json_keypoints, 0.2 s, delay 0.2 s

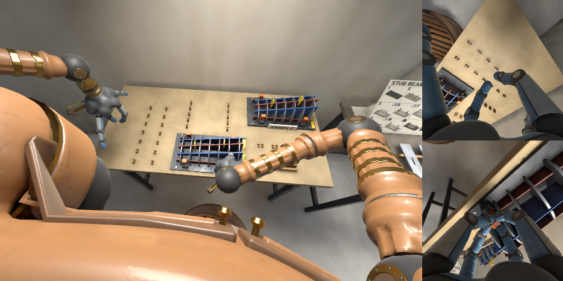R 390 12 82, 49 0 -87, 85 24 47, 11, tips 0 -8 177, 17 0 177, 1 23 178, -17 1 177. L 408 570 216, 0 0 -100, -21 98 0, 13, tips 0 17 179, 146 0 158, 0 -16 178, -146 0 157. Base. Head 17 62. Camera 97 23 867, 45 14 -88, 29 -96 0
{"right": {"points": [331.6, 12.2, 187.0, 376.9, 8.0, 74.9, 403.3, 15.4, 89.6], "thumb": [0.0, -8.0, 176.9], "index": [17.2, 0.4, 177.3], "middle": [0.6, 22.7, 177.9], "ring": [-17.3, 0.9, 176.5]}, "left": {"points": [408.4, 570.2, 336.0, 404.9, 586.4, 216.0, 411.9, 554.0, 216.0], "thumb": [0.0, 16.5, 179.0], "index": [145.6, -0.1, 157.6], "middle": [0.0, -16.2, 178.3], "ring": [-146.1, -0.1, 157.3]}, "base": [0.0, 0.0, 0.000], "head": [0.297, 1.075]}

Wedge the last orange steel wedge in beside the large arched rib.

{"right": {"points": [340.1, -4.7, 183.9, 384.7, 3.7, 72.3, 402.1, 7.7, 81.4], "thumb": [0.0, 16.6, 158.3], "index": [-19.0, 2.2, 150.2], "middle": [0.8, -16.5, 149.9], "ring": [19.4, 3.0, 148.9]}, "left": {"points": [408.4, 570.0, 336.1, 404.9, 586.3, 216.1, 411.9, 553.7, 216.1], "thumb": [0.0, 16.7, 179.1], "index": [145.7, -0.1, 157.5], "middle": [0.1, -16.4, 178.2], "ring": [-146.1, -0.1, 157.4]}, "base": [-0.1, -0.1, 0.000], "head": [0.296, 1.075]}
